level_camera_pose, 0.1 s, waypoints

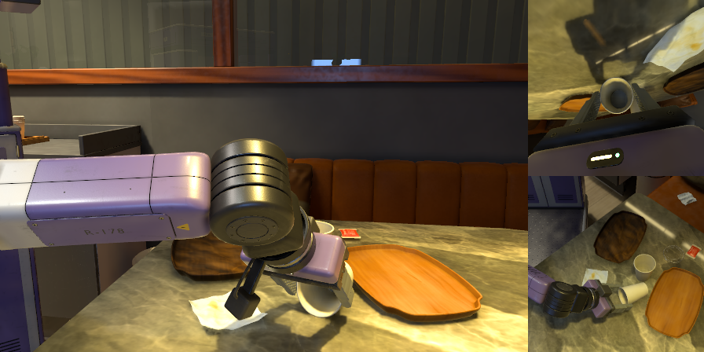R 73 269 547, 33 68 66, -89 0 45, 68. Camera 308, 0 20 98, 100 0 0
R518567387533568566411500545068

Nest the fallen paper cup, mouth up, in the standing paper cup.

R519560386533568566411500545067
